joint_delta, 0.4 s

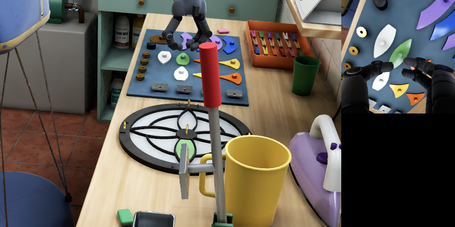R joints 108 14 -108 111 -71 12 148, 645 70 893, -1 0 -100, 79 61 -1, 20, tips 0 -22 159, 15 21 160, -15 20 160. Torso joints 613. Base. Camera 870 -1578 1522, -14 88 -46, 98 19 7

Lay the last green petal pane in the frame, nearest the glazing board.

R487491499496505485507501t500500500i500500500m500500500
